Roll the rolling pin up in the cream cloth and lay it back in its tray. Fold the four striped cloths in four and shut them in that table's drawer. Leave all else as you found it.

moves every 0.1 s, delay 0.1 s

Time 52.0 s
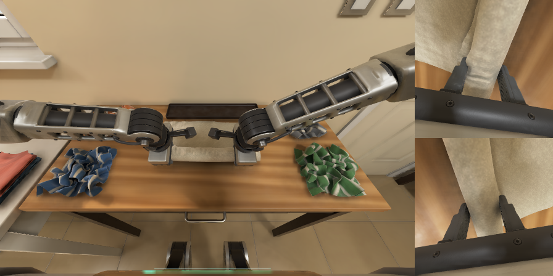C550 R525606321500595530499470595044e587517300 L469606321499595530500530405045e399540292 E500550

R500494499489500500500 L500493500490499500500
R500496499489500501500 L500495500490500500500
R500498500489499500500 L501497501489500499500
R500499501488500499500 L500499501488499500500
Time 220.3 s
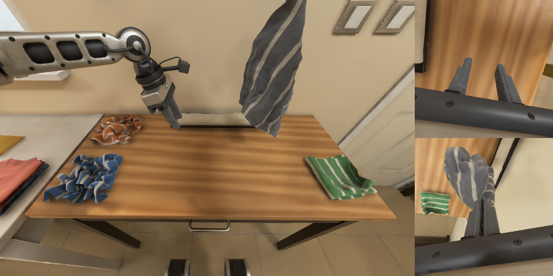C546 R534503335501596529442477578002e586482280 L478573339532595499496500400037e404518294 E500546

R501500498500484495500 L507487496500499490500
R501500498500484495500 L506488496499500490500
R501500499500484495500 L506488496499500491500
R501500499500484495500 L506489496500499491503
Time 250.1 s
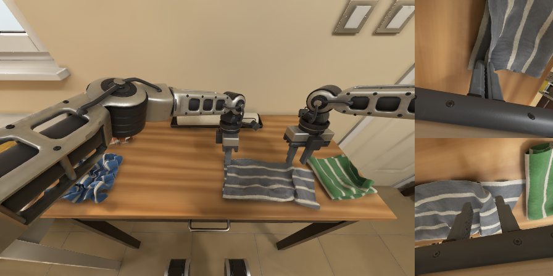C546 R574605321501598480600499499036e614523279 L519612327500595470493470405002e462537305 E500546

R500516499500500500500
R500512499
R500506499
R500502500
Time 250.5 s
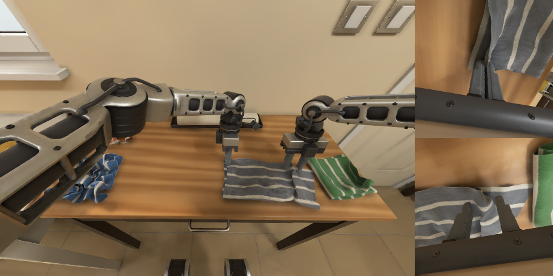C546 R574610320501598480600499499036e613525280 L518612327500595470493470405002e462537305 E500546

hold
R500500500500500500490
hold
hold
hold
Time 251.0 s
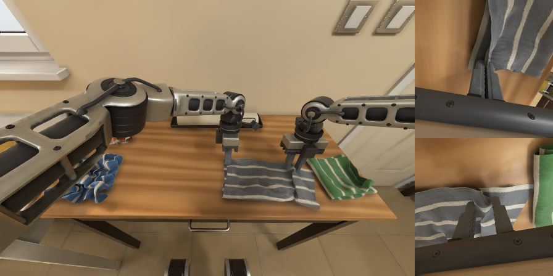C546 R574610320501598480600499499026e613525280 L518612327500595470493470405002e462537305 E500546

R500500500500500500492
hold
hold
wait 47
R500500500500500500491
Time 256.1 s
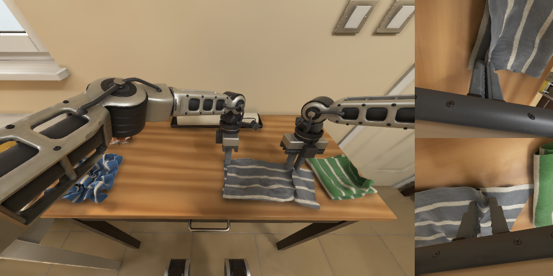C546 R574610320501598480600499499018e613525280 L518612327500595470493470405002e462537305 E500546

hold
hold
hold
R500500500500500500495
hold
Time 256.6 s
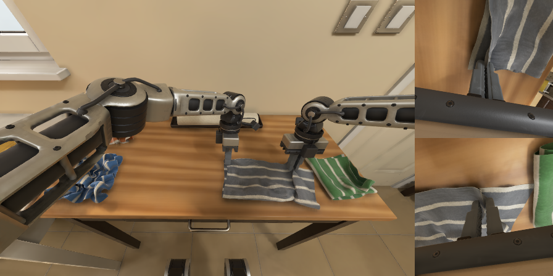C546 R574610320501598480600499499003e613525280 L518612327500595470493470405002e462537305 E500546

hold
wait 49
R500491497 L501495498
R501482493 L503491496
R502476489 L505487494
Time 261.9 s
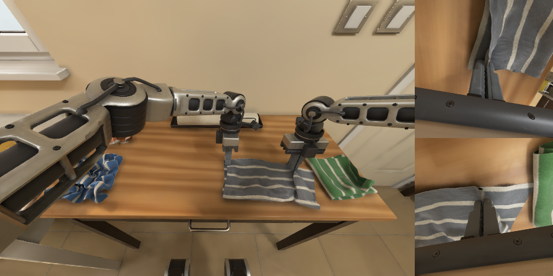C546 R574609320501598480600498499002e614524279 L519611326500595470493470405002e461536305 E500546

R502474487 L506486493e500487500
R503475487 L506486493
R504478487 L508488492
R507483488 L510489492
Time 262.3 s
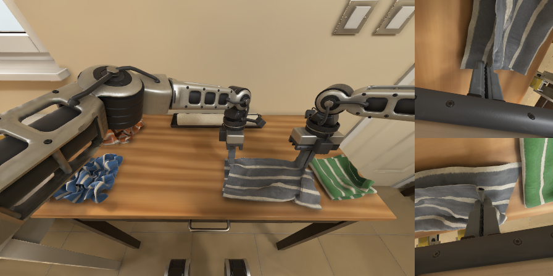C546 R575597314501598480600498499002e619520271 L521605323500595470493470405002e462531305 E500546

R510487489500500500500 L512491491
R514489489 L514492491
R516491489 L516493492
R515493491 L514494493
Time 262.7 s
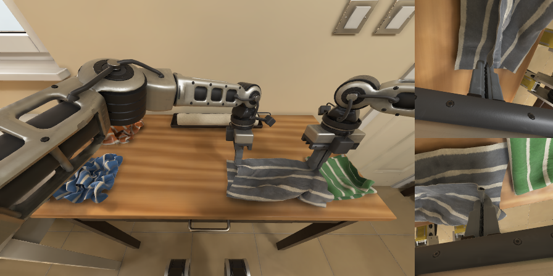C546 R579592309501598481600499499002e622521265 L526601320500595470493470405002e464530305 E500546

R512495494 L511496494
R507497497
L502500499
hold
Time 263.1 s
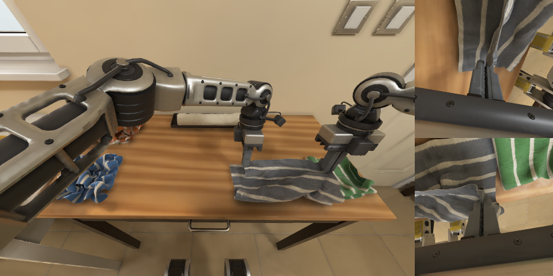C546 R584589307501598481600499499002e625522259 L531599318500595470493470405002e468529304 E500546

L500500500
hold
R500500500500500500508
hold
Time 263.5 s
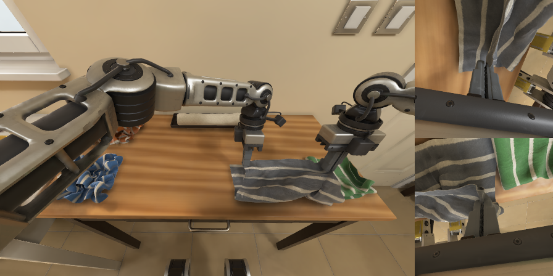C546 R584589307501598481600499499011e625522259 L531599317500595470493470405002e468529303 E500546

R500499500500500500511
L500499500
R500499500500500500510 L500498500
R500499500 L500498500
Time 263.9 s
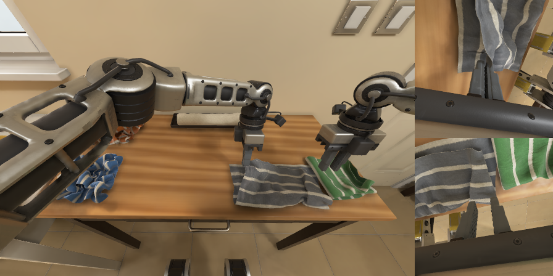C546 R584589307501598481600499499032e625522259 L531599318500595470493470405002e468529303 E500546

R500498500 L500497500
R500497501500499501500 L499495501501500500500
R501496501501498501500 L498491502502499500500
R501494502502496502500 L496486502503499500500
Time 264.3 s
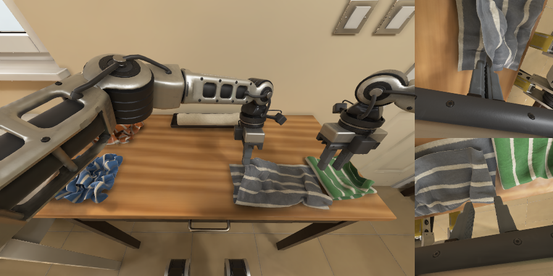C546 R584588307501598481600499500032e625522259 L531597318500596471493471405002e468528304 E500546

R501492503503494504500 L495481503504500500500
R502491505504492505500 L493477505505499500500
R503490506505490505500 L492474505505499500500
R503489506505489506500 L491470506506499500500
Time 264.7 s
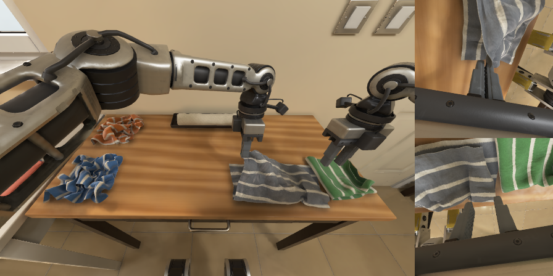C546 R585584308497599486599505510032e626522256 L528588320500597477495477403002e463521304 E500546

R503489506505488506500 L491468506507499501500
R503489507506488507500 L490467506507499501500
R502489508506488507500 L489466507507499500500
R501489508506487507500 L489466506507499500500
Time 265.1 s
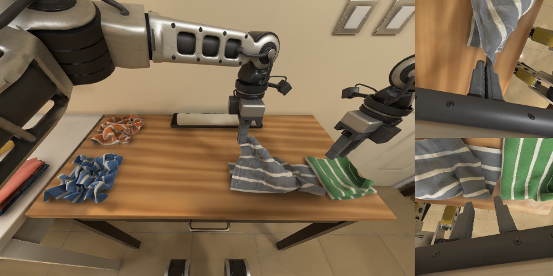C546 R587579311488599493595513529032e627523252 L524574322500599488496488401002e458511304 E500546

R501491507507487507500 L489468506507499500500
R501493507507488507500 L491470506506499500500e491478492
R499494507506489507500 L491472505505499501500
R498495507506490507500 L491474504505499501500
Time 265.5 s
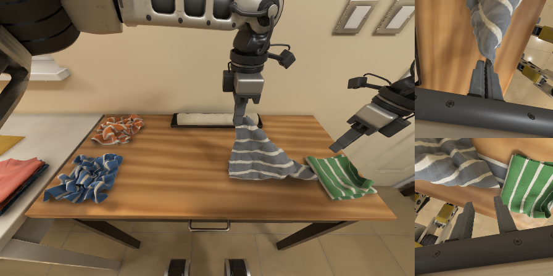C546 R587575315479598500586519548032e628524249 L519560325500600498498498400002e452501301 E500546

R496496507506490507500 L491474504504500500500
R494496507506489507500 L491474504504500500500
R493497508507488507500 L491474504505499500500
R491497509508488508500 L491473504505500500500
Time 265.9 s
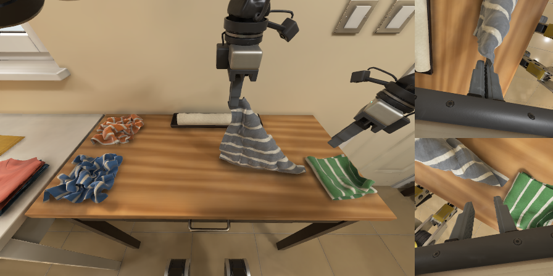C546 R584573318466594505572522566032e628525248 L515547327500600506499506400002e448493297 E500546

R489496508508488509500e499497501 L490473504504500500500
R487496509508488509500 L490473504504499500500
R486496510508488509500 L490473504505499500500
R486497509508487509500 L490473504505500500500
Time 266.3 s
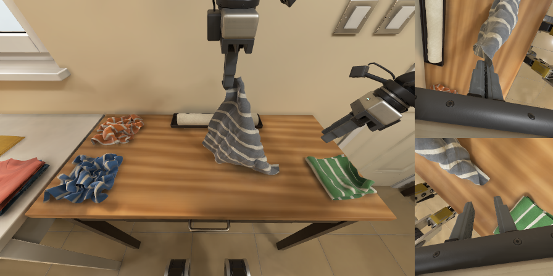C546 R580572322454588508557522579032e628525249 L511536328500599512499512401002e445489294 E500546

R486497509509487509500 L490473504504500500500
R485497509509488509500 L490473504504500500500
R484497509508488509500 L490474504504500500500
R484497508508488509500 L490476503504500500500
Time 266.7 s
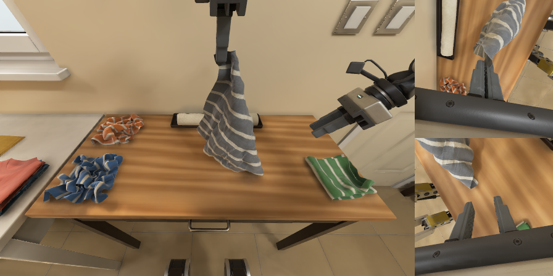C546 R573570326441580509538518591032e628525252 L506524330500598518499518402002e442484291 E500546

R485497508508489509500 L491476503503500500500
R486497507507490509500 L492477503503499500500
R486497507507490508500 L493479503503499500500
R487497507507490507500 L492481503503500500500
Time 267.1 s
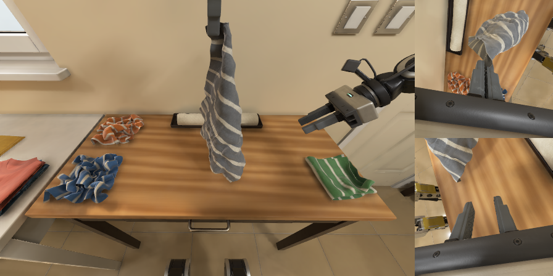C546 R566569330428569506518510598032e626525257 L502512332500597524500524403002e440480287 E500546

R488497506506491507500 L493482503503500500500
R489498505505493506500 L494484502503500500500e500492492
R491498504505494505500 L495485502503500500500
R493498503504494504500 L495488502
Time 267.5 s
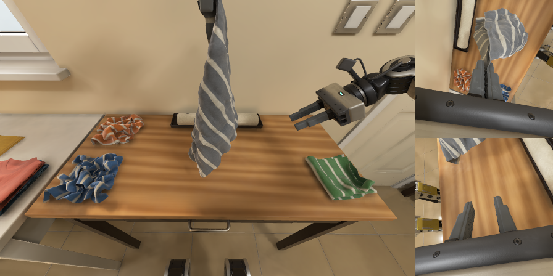C546 R561568332422562503506503600032e625526261 L500506333500596527500527404002e440477285 E500546

R494499502503495503500 L497491501501500500500
L499495501
hold
hold
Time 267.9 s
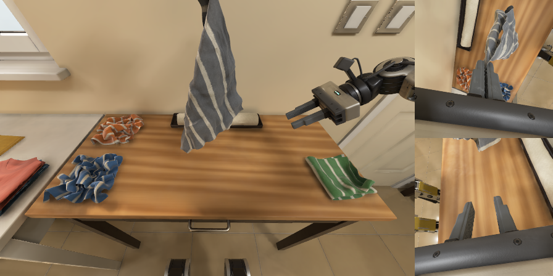C546 R559567333420559501501500600032e624526263 L498502333500596529500529404002e440476284 E500546

R500500501
hold
hold
hold
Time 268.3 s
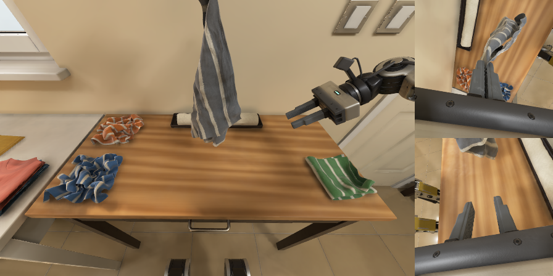C546 R559567333420559501501500600032e623526264 L498502333500596529500529404002e440476284 E500546

hold
hold
hold
hold
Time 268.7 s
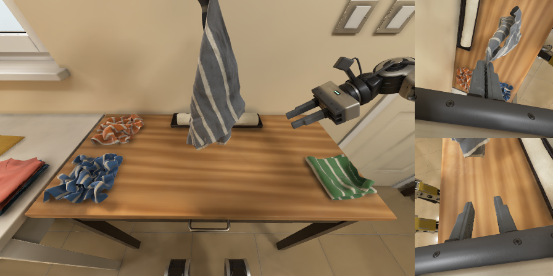C546 R559567333420560501501500600032e623526264 L498502333500596529500529404002e440476284 E500546

hold
hold
hold
hold
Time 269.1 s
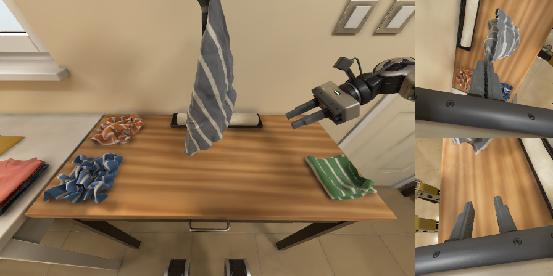C546 R559567333420560501501500600032e623526264 L498502333500596529500529404002e440476284 E500546

hold
hold
hold
hold
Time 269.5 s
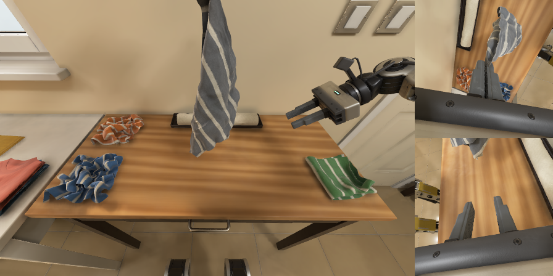C546 R559567333420560501501500600032e623526264 L498502333500596529500529404002e440476284 E500546

hold
hold
hold
hold
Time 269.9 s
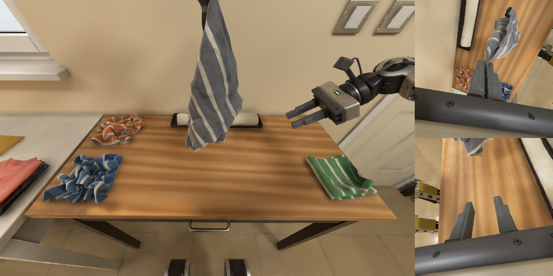C546 R559567333420560501501500600032e623526264 L498502333500596529500529404002e440476284 E500546

hold
hold
hold
hold
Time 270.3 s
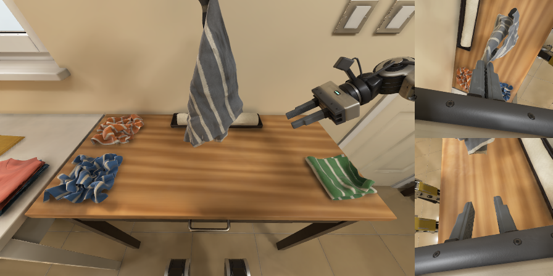C546 R559567333420560501501500600032e623526264 L498502333500596529500529404002e440476284 E500546

hold
hold
hold
hold
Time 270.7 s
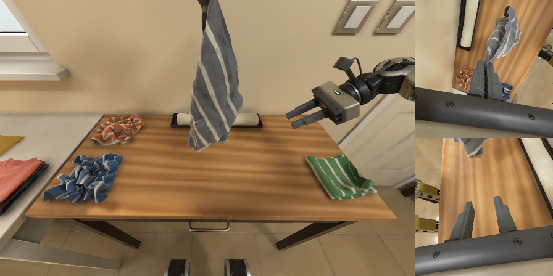C546 R559567333420560501501500600032e623526264 L498502333500596529500529404002e440476284 E500546

hold
hold
hold
hold
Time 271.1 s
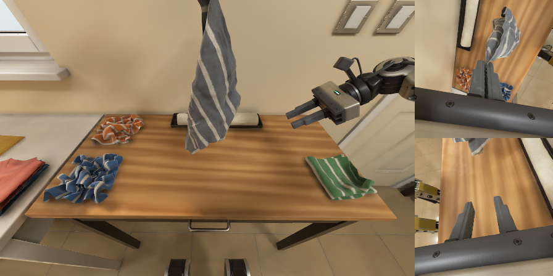C546 R559567333420560501501500600032e623526264 L498502333500596529500529404002e440476284 E500546

hold
hold
hold
hold
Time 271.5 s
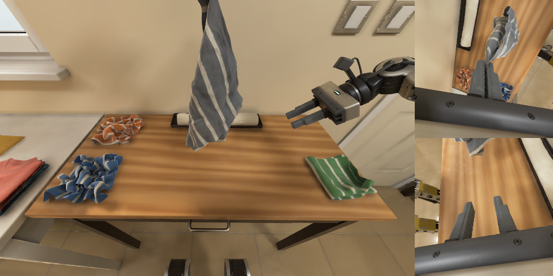C546 R559567333420560501501500600032e623526264 L498502333500596529500529404002e440476284 E500546

hold
hold
hold
hold
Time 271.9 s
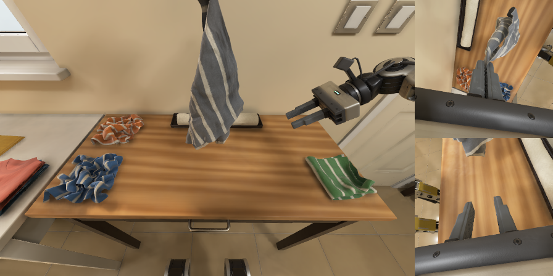C546 R559567333420560501501500600032e623526264 L498502333500596529500529404002e440476284 E500546

hold
hold
hold
hold
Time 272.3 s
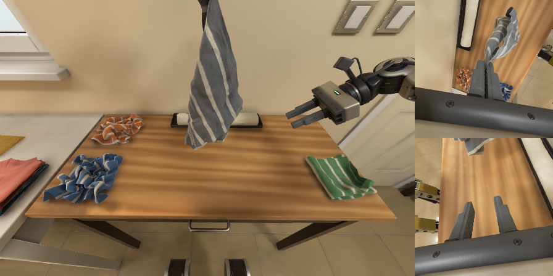C546 R559567333420560501501500600032e623526264 L498502333500596529500529404002e440476284 E500546

hold
hold
hold
hold
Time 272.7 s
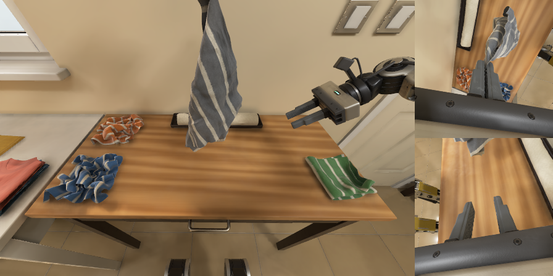C546 R559567333420560501501500600032e623526264 L498502333500596529500529404002e440476284 E500546

hold
hold
hold
R492494500500500503500
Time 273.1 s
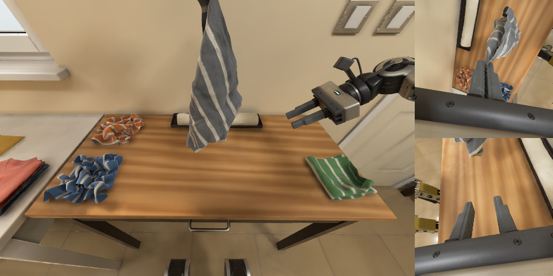C546 R559567333420560501501500600032e623526264 L498502333500596529500529404002e440476284 E500546

R483488500500500506500
R475483500500500508500e498495503
R471479500500500510503e497496506
R470477500500499510500
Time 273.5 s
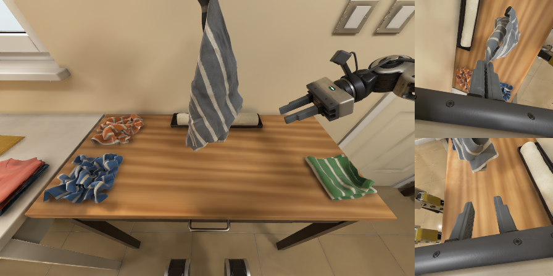C546 R551561333414551501501500600032e623525265 L498502333500596529500529404002e440476284 E500546

R472478500500500510500
R476482500500500509500
R482487500500500506500
R490492500500500503500
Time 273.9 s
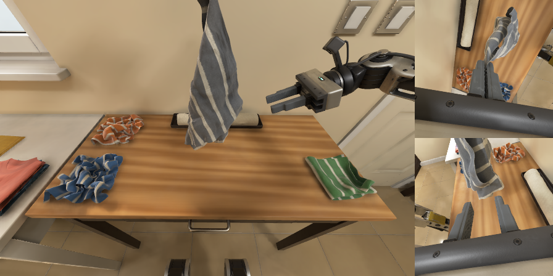C546 R539553333408539500501500600035e621526268 L498503333500596529500529404002e440476284 E500546

hold
hold
hold
hold
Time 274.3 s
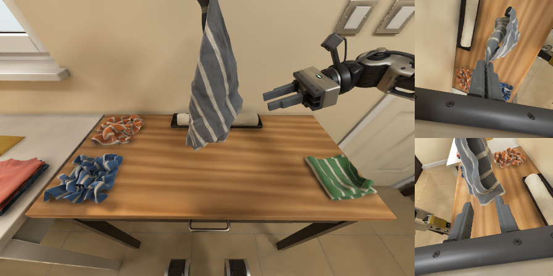C546 R538552333407538501501500600035e621526268 L498503333500596529500529404002e440476284 E500546

hold
hold
hold
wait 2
R495502502500495500503
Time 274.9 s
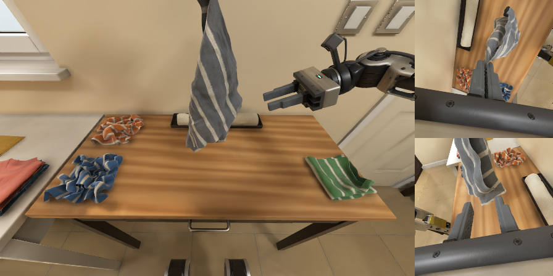C546 R538552333407538501501500600035e621526268 L498503333500596529500529404002e440476284 E500546

R490503504500489500507
R486505505500485500500
R484506506500484500504
R483506505500486500500
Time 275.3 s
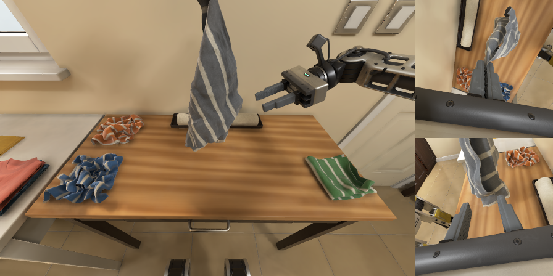C546 R533553335409538484483500599046e616526277 L498503333500596529500529404002e440476284 E500546

R483506503500490500500e481498520
R484506500500495500500e488499512
R484506498
R484507496
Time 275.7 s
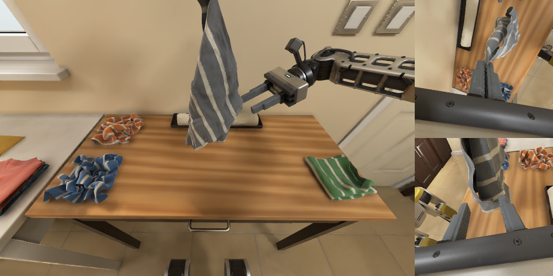C546 R526556336411538473471500596046e607526286 L498503333500596529500529404002e440476284 E500546

R484506495
R488505495
R492504496
R496502498
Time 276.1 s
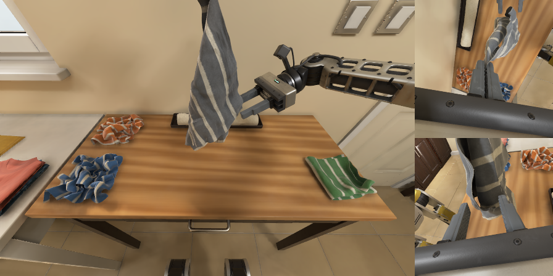C546 R520559333411538473471500596046e606528288 L498503333500596529500529404002e440476284 E500546

hold
hold
R500500500500500500489
hold
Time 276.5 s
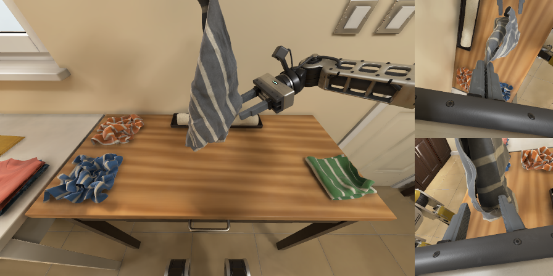C546 R519559333411538473471500596034e606528288 L498503333500596529500529404002e440476284 E500546

hold
hold
R500500500500500500488
hold
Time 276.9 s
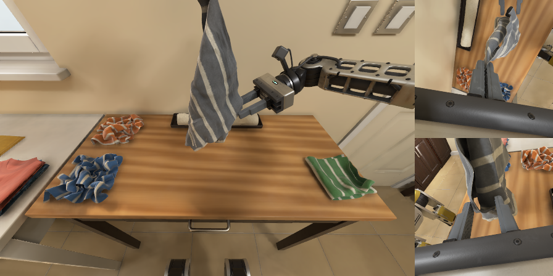C546 R519559333411538473471500596023e606528288 L498503333500596529500529404002e440476284 E500546

R500500500500500500490
hold
R500500500500500500497
hold
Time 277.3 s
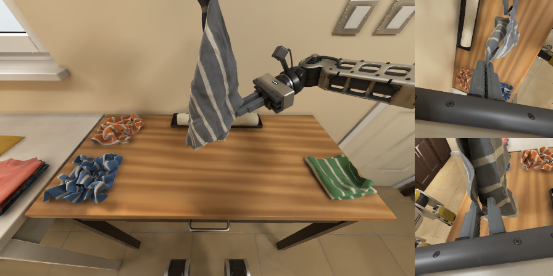C546 R519559333411538473471500596010e606528288 L498503333500596529500529404002e440476284 E500546

R500500500500500500495
R500500500500500500495
hold
hold
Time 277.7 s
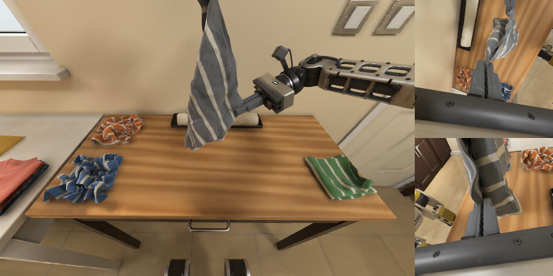C546 R519559333411538473471500596002e606528288 L498503333500596529500529404002e440476284 E500546

hold
hold
hold
hold
